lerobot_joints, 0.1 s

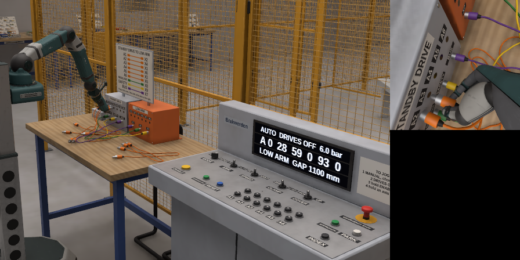R joints -18 62 96 -10 131, 659 213 980, 58 67 -47, 6 -61 -79, 7, tips 17 31 124, 16 60 125, 7 45 63. Torso joints 867. Base. Camera -905 -2778 1824, 58 76 -28, 80 -60 2
{"j1.pos": -18.2, "j2.pos": 61.9, "j3.pos": 96.1, "j4.pos": -9.6, "j5.pos": 131.4, "grip.pos": 7, "thumb_x.pos": 16.5, "thumb_y.pos": 30.8, "thumb_z.pos": 124.0, "index_x.pos": 15.7, "index_y.pos": 60.3, "index_z.pos": 125.1, "middle_x.pos": 6.8, "middle_y.pos": 45.5, "middle_z.pos": 62.6, "t1.pos": 867.2, "forward.pos": 0.0, "left.pos": 0.0, "turn_left.pos": 0.0}

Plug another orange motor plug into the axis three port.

{"j1.pos": -18.2, "j2.pos": 61.9, "j3.pos": 95.7, "j4.pos": -8.6, "j5.pos": 132.0, "grip.pos": 0, "thumb_x.pos": 17.7, "thumb_y.pos": 41.0, "thumb_z.pos": 121.0, "index_x.pos": 17.5, "index_y.pos": 49.4, "index_z.pos": 121.3, "middle_x.pos": 6.8, "middle_y.pos": 45.6, "middle_z.pos": 62.6, "t1.pos": 867.2, "forward.pos": 0.0, "left.pos": 0.0, "turn_left.pos": 0.0}
